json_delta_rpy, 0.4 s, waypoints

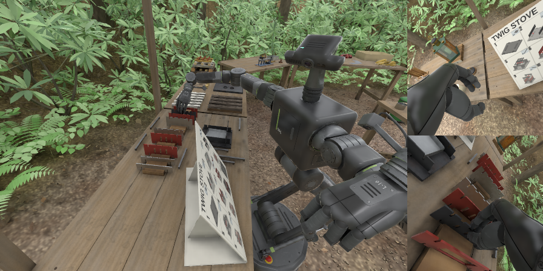R 491 -526 70, 22 -1 -98, 33 94 7, 0, tips 15 38 124, 21 52 125, 4 52 125, -13 51 123, -28 51 109. L 322 455 323, 0 0 -100, -100 0 0, 30, tips 15 -24 124, 24 -70 125, 6 -70 125, -10 -40 66, -22 -39 60. Base. Camera 577 596 644, -16 -81 -56, -98 18 4

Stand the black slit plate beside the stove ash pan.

{"right": {"position": {"x": 0.4, "y": -0.5, "z": 4.9}, "rotation": {"roll": 0.0, "pitch": 0.0, "yaw": -0.1}, "thumb": {"thumb_x": 4.9, "thumb_y": 34.3, "thumb_z": -18.7}, "index": {"index_x": -2.0, "index_y": -17.9, "index_z": -9.4}, "middle": {"middle_x": 0.9, "middle_y": -10.1, "middle_z": -5.3}, "ring": {"ring_x": 1.1, "ring_y": -6.0, "ring_z": -3.2}, "little": {"little_x": 0.1, "little_y": -1.7, "little_z": -0.1}}, "left": {"position": {"x": -0.4, "y": 0.3, "z": 0.0}, "rotation": {"roll": 0.1, "pitch": 0.0, "yaw": 0.0}, "thumb": {"thumb_x": -0.3, "thumb_y": 0.3, "thumb_z": 0.1}, "index": {"index_x": 0.5, "index_y": -0.1, "index_z": 0.1}, "middle": {"middle_x": 0.6, "middle_y": 0.4, "middle_z": -0.2}, "ring": {"ring_x": 0.1, "ring_y": 0.5, "ring_z": -0.3}, "little": {"little_x": 0.5, "little_y": 0.0, "little_z": 0.5}}, "base": {"forward": -0.1, "left": 0.0, "turn_left": 0.0}}
